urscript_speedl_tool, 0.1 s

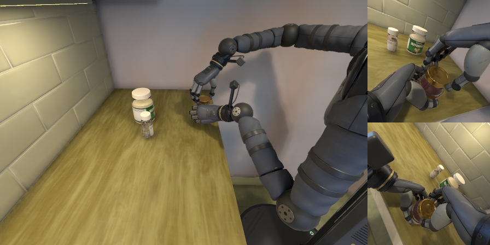R 92 350 685, 0 100 0, -87 0 -49, 52, tips 15 16 124, 21 83 125, 4 83 125, -12 78 122, -27 86 110. L 90 406 684, -4 52 85, 100 0 5, 62, tips 15 -9 124, 22 -86 125, 4 -86 125, -13 -85 122, -28 -83 109. Camera 450, 0 57 82, 100 -1 0

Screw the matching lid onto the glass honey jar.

speedl(in_tool([0.004, 0.002, 0.001, 0.05, 0.01, 1.44]), a=5) # right
rq_move(156) # right
set_thumb([0.000, 0.000, 0.000]) # right
set_index([0.000, 0.000, 0.000]) # right
set_middle([0.000, 0.000, 0.000]) # right
set_ring([0.000, 0.000, 0.000]) # right
set_little([0.000, 0.000, 0.000]) # right
speedl(in_tool([0.000, 0.000, 0.000, 0.00, 0.00, 0.00]), a=5) # left
rq_move(130) # left
set_thumb([0.000, 0.000, 0.000]) # left
set_index([0.000, 0.000, 0.000]) # left
set_middle([0.004, 0.010, -0.005]) # left
set_ring([0.000, 0.000, 0.000]) # left
set_little([0.000, 0.010, 0.000]) # left
